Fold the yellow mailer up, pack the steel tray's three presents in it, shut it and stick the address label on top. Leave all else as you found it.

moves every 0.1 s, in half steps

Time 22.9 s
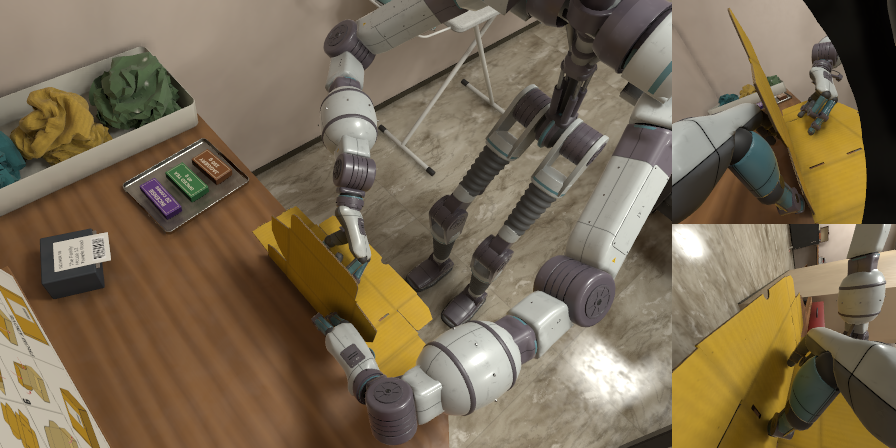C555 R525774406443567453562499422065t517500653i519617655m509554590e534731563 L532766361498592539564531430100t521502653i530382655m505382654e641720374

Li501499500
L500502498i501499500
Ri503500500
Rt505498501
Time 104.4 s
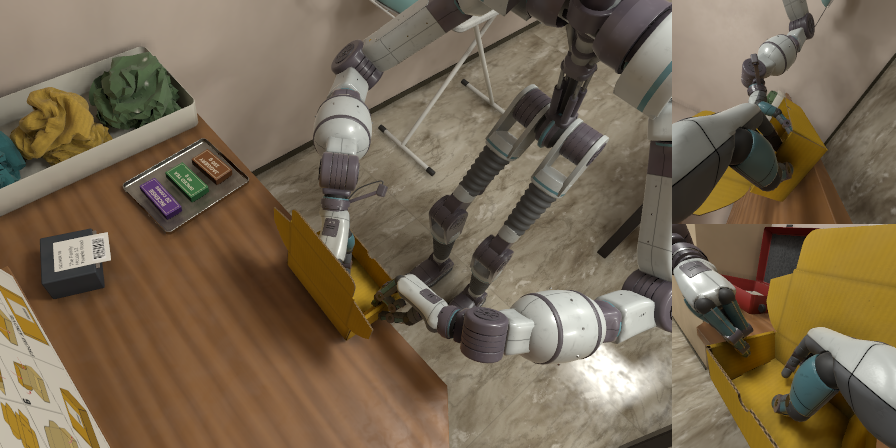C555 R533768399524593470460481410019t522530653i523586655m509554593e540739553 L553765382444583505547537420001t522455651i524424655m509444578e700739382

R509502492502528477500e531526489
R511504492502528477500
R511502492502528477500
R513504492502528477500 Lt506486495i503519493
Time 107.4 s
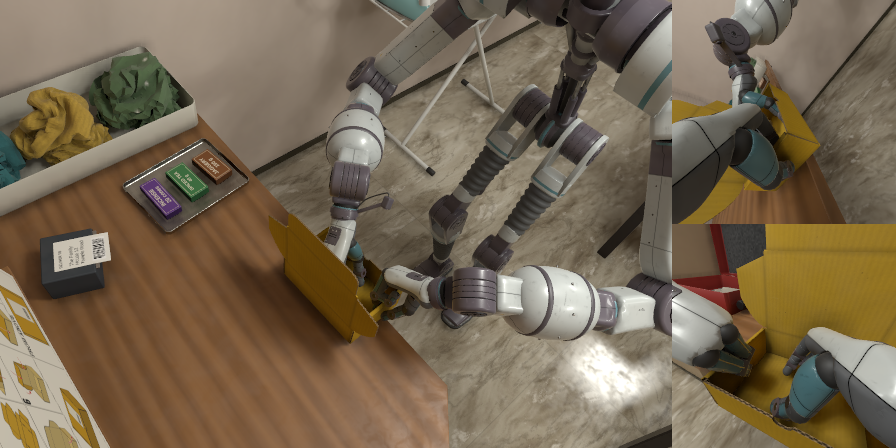C555 R537771396535587466439494421028t522525654i522592655m509554593e550747548 L554768382466591475566505425000t526454651i524429653m509444578e697735377

R487498508498472525500 L500520502493496493500t500495499i500506499
R487498508498472523500 L502524500m500500501
R487500508498470523500 L502532498
R487502508496470523500 L502538498t497494498i501507498
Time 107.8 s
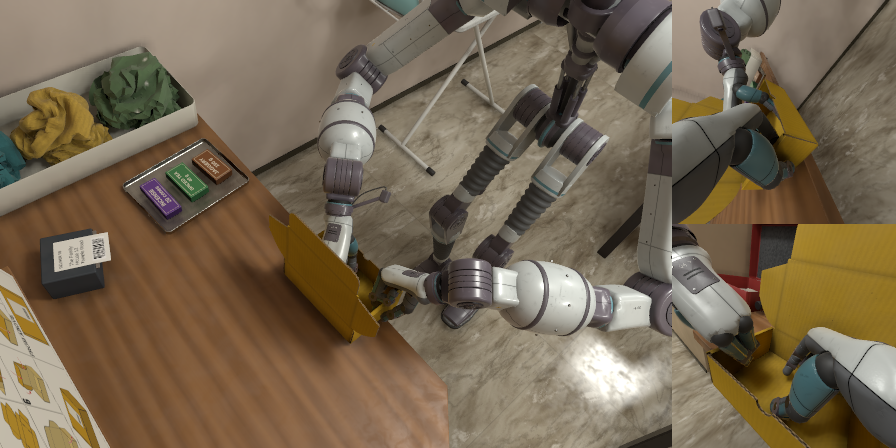C555 R535771399525592471459483411027t522525654i522592655m509554593e542740551 L554769382468591472567501426000t526455652i524429654m509444576e696735377

R485502507496472523500t498499499 L504540497i501507498
R485502507498472523500 L504540497
R485502507498472525500 L504540497
R487502504498470525500
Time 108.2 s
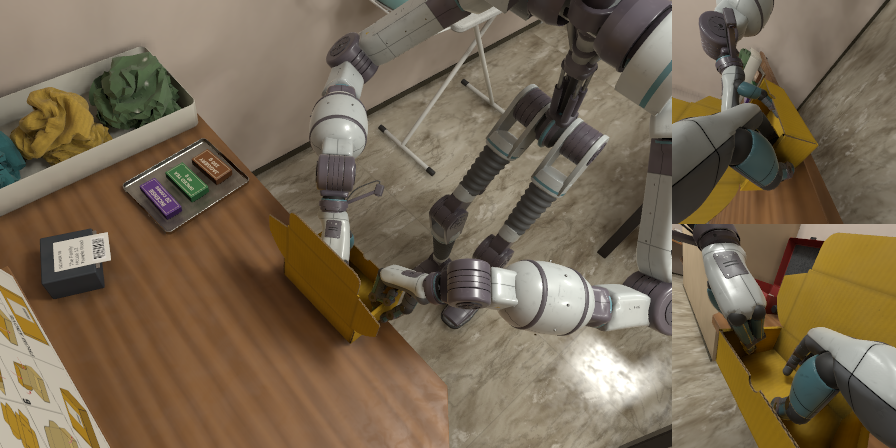C555 R532770401514595473482475405026t522526653i522592655m509554593e535734554 L553769382469591472567501426000t524456652i525431653m509444575e695736378

R484502503500470522500t497497501
R484502501501470520500
R486502500503468520500
R486504500506468521500t497496500
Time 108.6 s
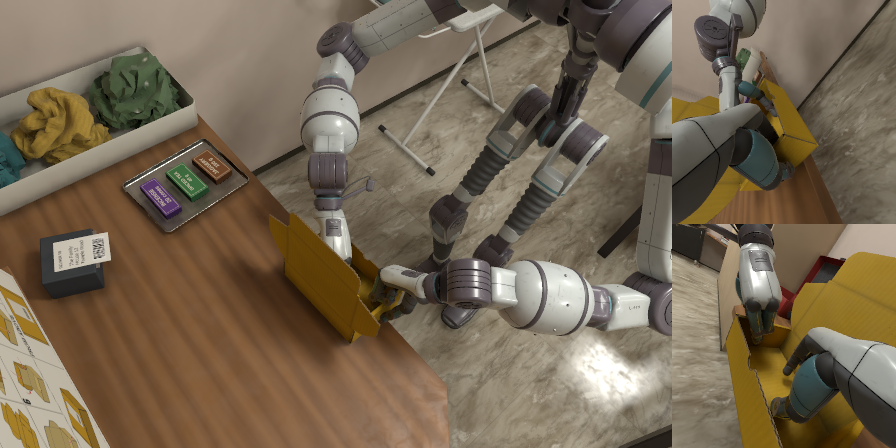C555 R529770402504597475508475404026t522526653i522592655m509554593e528726554 L553769382469591472567500426000t524456652i525431653m509444575e695736378

R486504498506468521500
R486504498505468519500t498496500
R486502498505468519500 L506540497498500500500
R488502498507468519500
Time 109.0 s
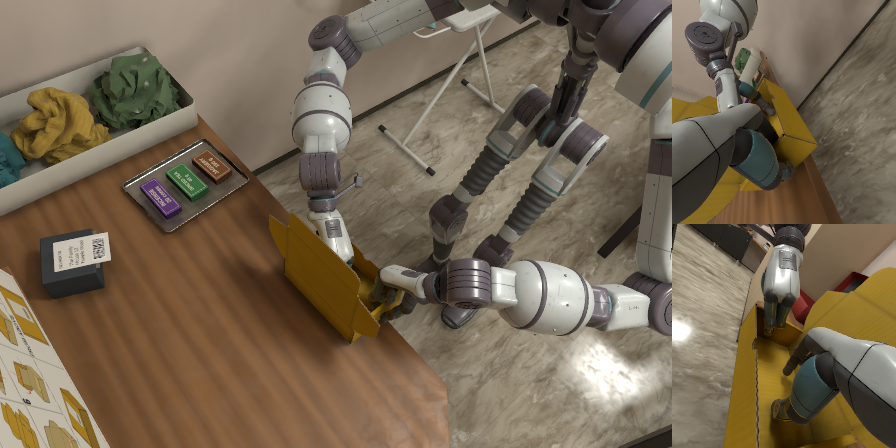C555 R526770403494597478534482408029t520523653i522592655m509554593e522720550 L553769382469591472568500426000t524456652i525431653m508444575e695736378

R489502498507470519500
R489502498505470519500t500499500
R488502500505468519500t501500500
R488502500507468519500t501501500
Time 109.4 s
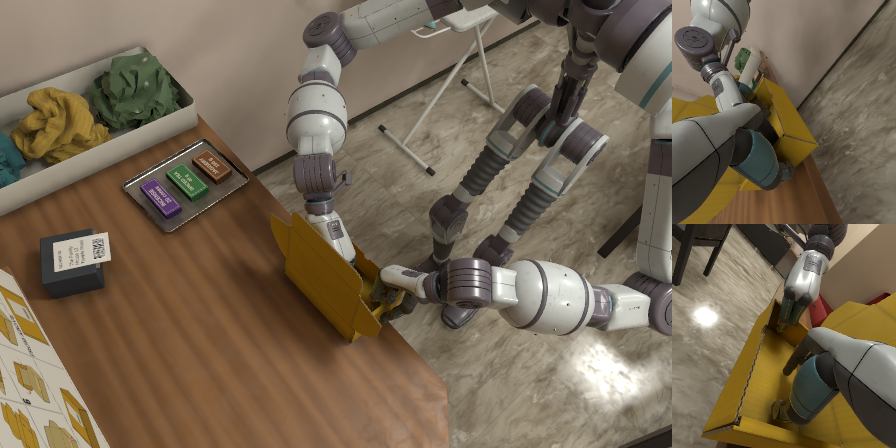C555 R524771404484597479556492418030t520522653i522592655m509554593e518715547 L554769382469591472568500426000t524456652i525430653m508444574e695736378

R488500498507472517500t501502500e483476481
R493502497504482512500t501502500e488482488 L503540495
hold
hold
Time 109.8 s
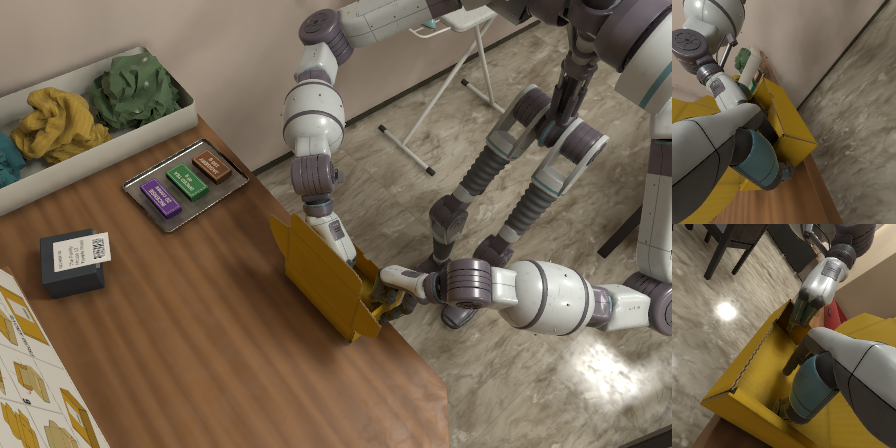C555 R523771404478595479568500426028t521524653i522592655m509554593e516712544 L553770382469591472568500426000t524456652i525430653m508444574e695736378

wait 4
R497502496
hold
hold
hold
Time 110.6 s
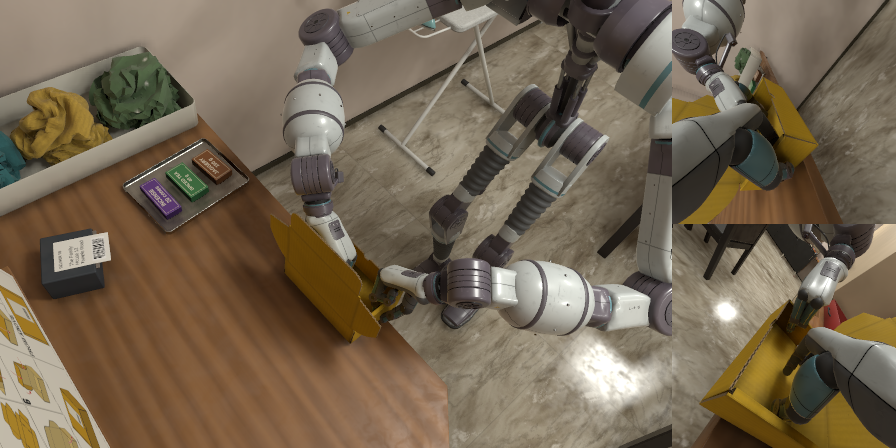C555 R523770404478595479567500426028t521524653i522592655m509554593e516712544 L553770382469591472568500426000t524456652i525430653m508444574e695736378

R485490484500500502500 L506528497
R473480472497500505500 L506516497
R464492463493500507500 L504504497
R464516465493500509500 L504496497
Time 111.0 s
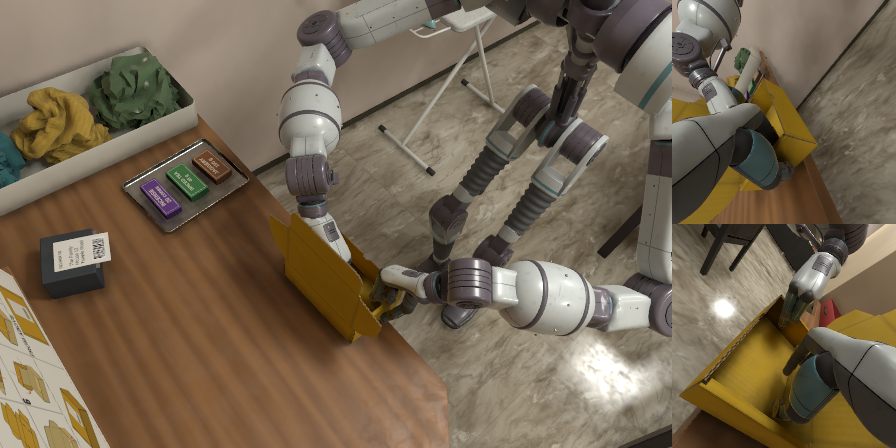C555 R518768399475594477567500426028t521524653i522592655m509554593e515711541 L554769382469591472568500426000t523455652i524429654m509444576e696735377

R467516471495500507500 L492494489
R469506475 L476496480
R465502473500504500500 L464500469500502500500t499495499i501506498
R462504468500504500500 L460504464500504500500t499496499i501504499e457498495
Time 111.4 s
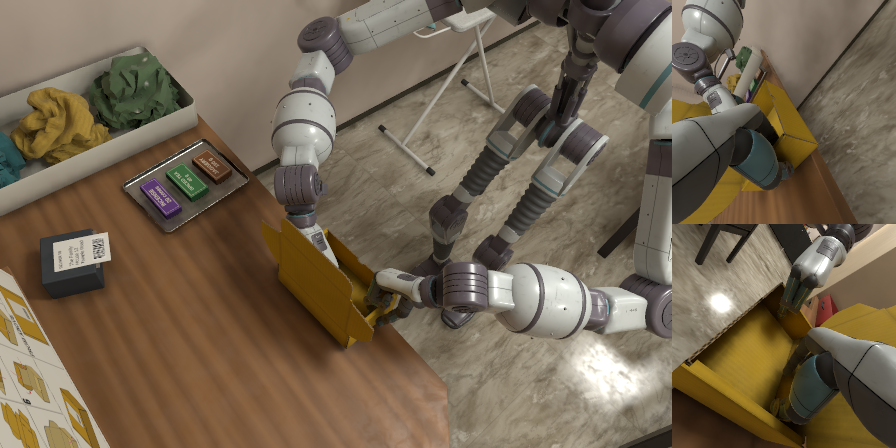C555 R510769393472593475567500426028t521524653i522592655m509554593e516712535 L550768378469591472567500426000t523455652i524429654m509444578e691735376

R458504466500504500500 L457504461500504500500
R460506468 L458504464500504500500
R465502471500504500500 L462500468
R472502478 L472502476500502500500
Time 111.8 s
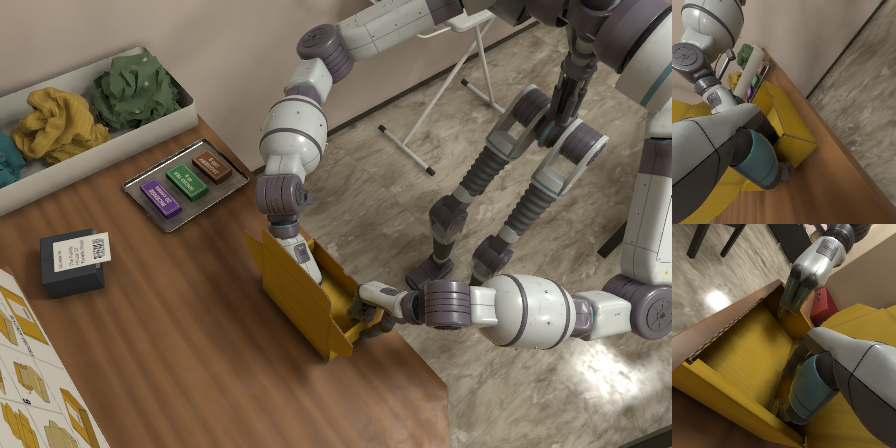C555 R502769386472593476565500424028t521524653i522592655m509554593e516711527 L540768370468591473565500424000t523455652i525429654m509444578e682733374

R486504488 L485502484
hold
hold
R500502502 L500500502
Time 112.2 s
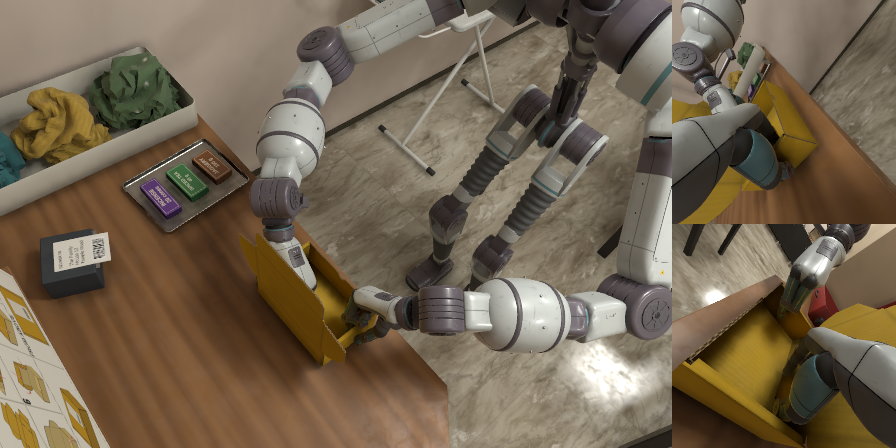C555 R500769384472593476565500424028t521524653i522592655m509554593e516711525 L538768368468591473565500424000t523455652i525429654m509444578e679733374

hold
hold
R502504502 L500504502
R503504504 L503504504
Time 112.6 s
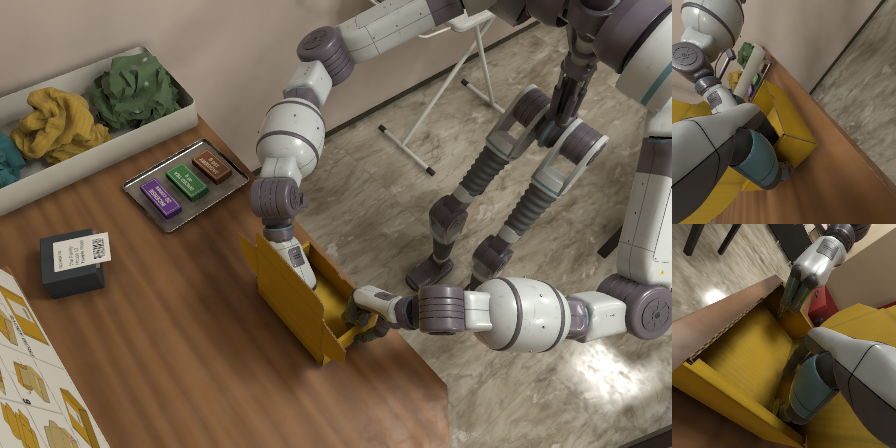C555 R500770384472593476565500424028t521524653i522592655m509554593e516711525 L538768368468591473565500424000t523455652i525429654m509444578e679733374

R503502504
hold
hold
hold
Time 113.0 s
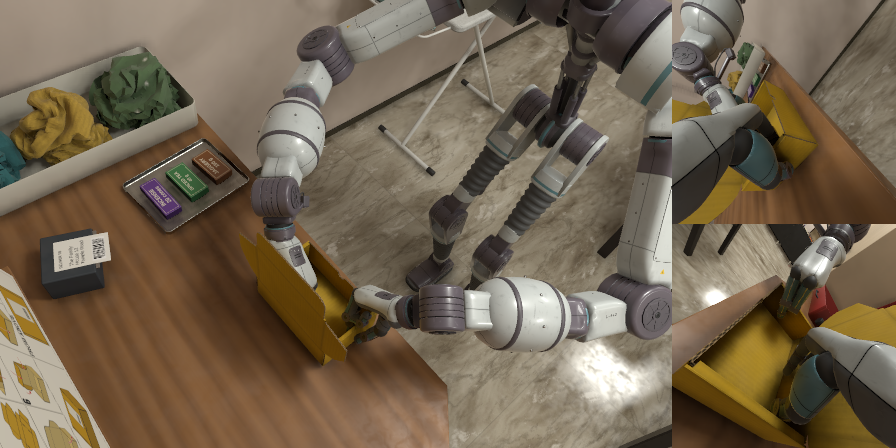C555 R500770385472593476565500424028t521524653i522592655m509554593e516711525 L539768369468591473565500424000t523455652i525429654m509444578e680733374

R520492509502498498500t501497500i500503500 Lt500497499i500503499
R537480516503496495500t501494500i500506500e491490518 Lt500499500i500501500
R540466520503496495500t500491500i500509500 Lt500501500i500499500
R531458517503498495500t500490500i500510500
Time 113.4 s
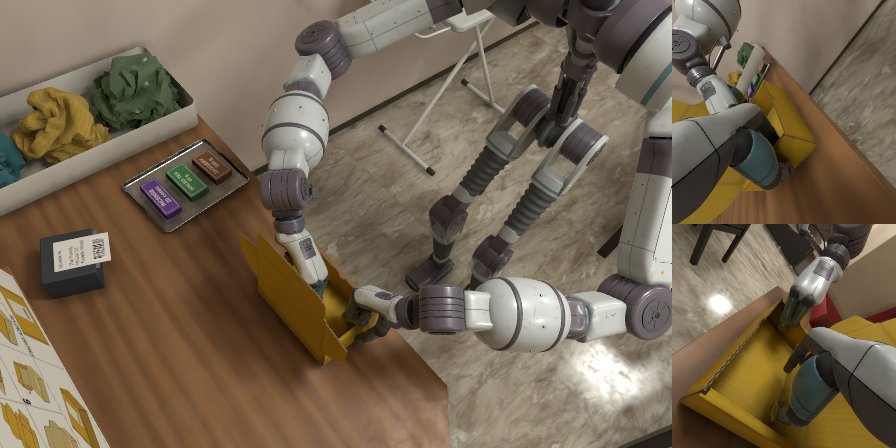C555 R507764388474594477566500425039t521517653i522599655m509554593e514709528 L539768369468591473565500424000t523457652i525428654m509444578e680733374

R523452514t500489500i500511500 Lt500501500i500499500
R516450513504500497500t500489500i500511500 L500498500t500501500i500499500
R516450513503500495500t500488500i500510500 L503478504t500504500i500496500
R516452512t500489500i500510500 L505452505t500509500i499491500m500499504
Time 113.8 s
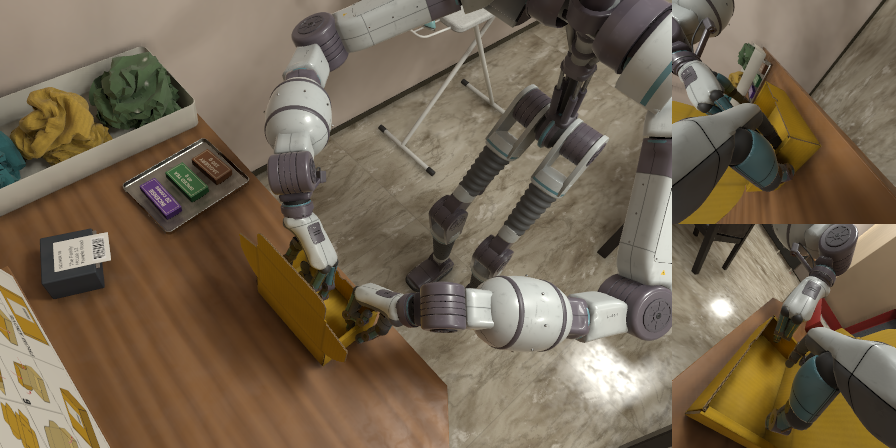C555 R511754391476595479566500425061t521503653i522614655m509554593e512706531 L539765369468591473565500424004t523459652i525425654m509444579e680733374

R510472509502498498500t500489500i500510500 L507428507t499512500i498488500m500502508
R503486508t500490500i500510499 L513418508t499513500i498487500m500500507
R504480526502500500500t500490499i500509498 L532424507504498499500t499510501i498490500m500501508
R506462548t500493498i500507498 L551436502506498501500m500500506
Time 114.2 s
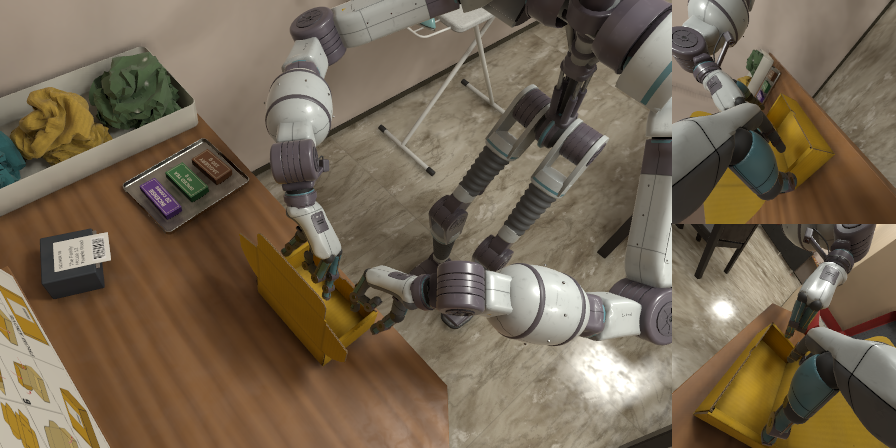C555 R512748395477595480567500425081t521489653i521627654m509554593e511704534 L544749370468591474565501424026t522474653i522410654m509445589e681728369

R500466571t500496499 L571456488511496502500m500500503
R491482583e493480582 L581472476513494504500m500500502
R484496588e496480586 L584482470515492506500m500500502
R482498586e500480585 L584484466515492506500
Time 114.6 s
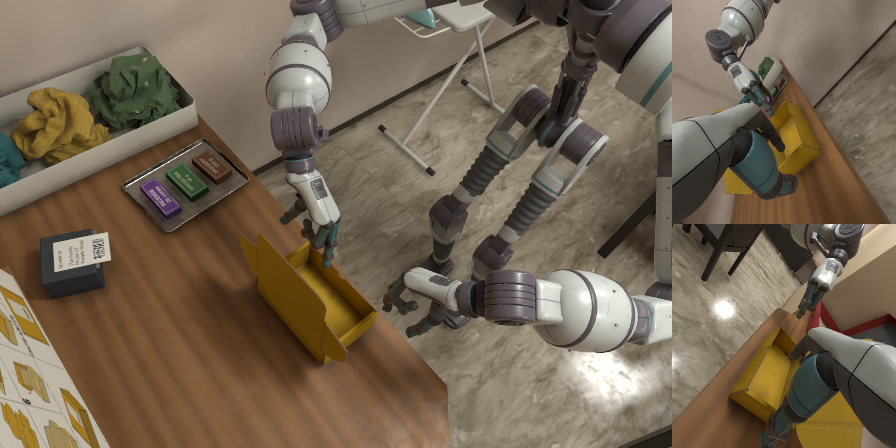C555 R510744413476595479567500425085t521487652i521630653m509554593e509699550 L561742366466592480569510428028t521475653i522409654m509445592e698725367

R482500588 L585488465515494504500
R483494580 L585484465515494504500e586480506
R490498550 L586482467515492504500
R497500517 L578484471515492504500
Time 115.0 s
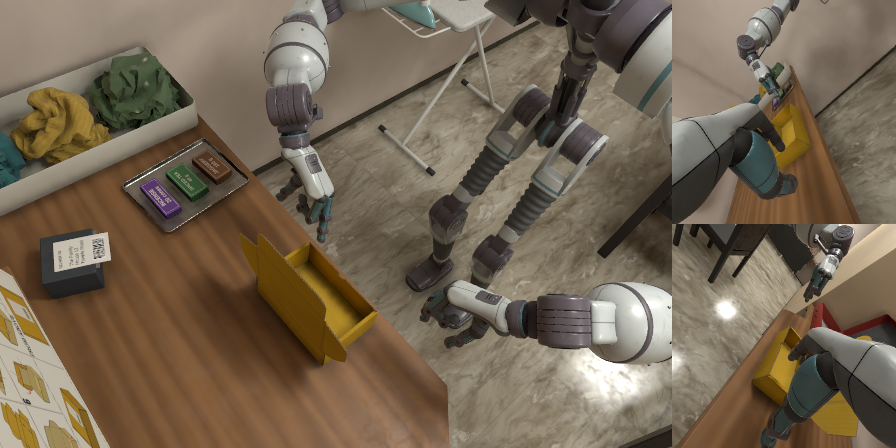C555 R507744427477595479567500425085t521486652i521630653m509554593e510696566 L579738359463592488572520433028t521475653i522409654m509445593e718720369

L549492480
R499502496 L517502491
hold
hold
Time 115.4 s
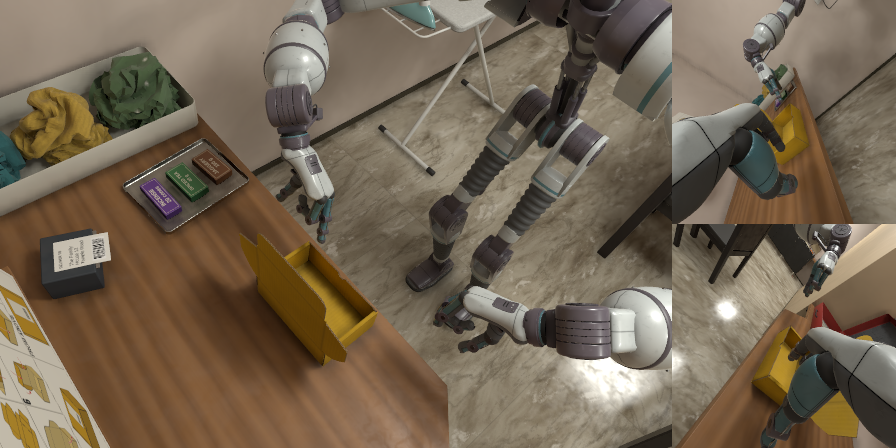C555 R507744426477595480567500425085t521486652i521630653m509554593e510696566 L583738357463592490572522435028t521475653i522409654m509445593e724718369

hold
hold
R502498500 L502500498
R502498500 L502500498
